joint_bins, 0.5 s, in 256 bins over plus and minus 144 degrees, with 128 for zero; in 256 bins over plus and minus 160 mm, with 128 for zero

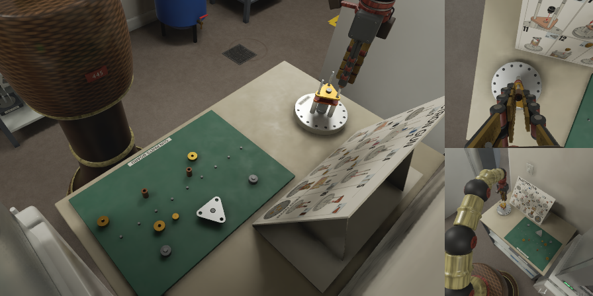R joints -33 54 19 49 0 57 18, 684 430 162, -1 -1 -100, 26 -96 0, 10. Torso joints 411. Base. Camera 935 -236 666, -45 44 -78, 68 73 2

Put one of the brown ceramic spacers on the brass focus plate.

128 130 128 127 128 127 128 1 128 128 128 128
